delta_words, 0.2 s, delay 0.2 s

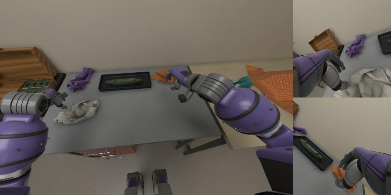R 119 359 340, -13 93 35, -31 -38 87, 34, tips 15 22 124, 24 71 126, 6 71 125, -10 41 66. L -426 425 261, -9 99 12, 64 15 -76, 34, tips 15 -22 125, 24 -71 125, 7 -71 125, -10 -40 66. Base. Head -5 55. Camera 1342, 0 82 57, 100 0 0

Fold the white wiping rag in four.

R right 0 close 1t500500500i500500500m500501501r500500500 L right 13 down 7 near 14 tipaway 10 cw 3 tipleft 4 close 12t500493499i500505500m500504500r500499500 B500500500
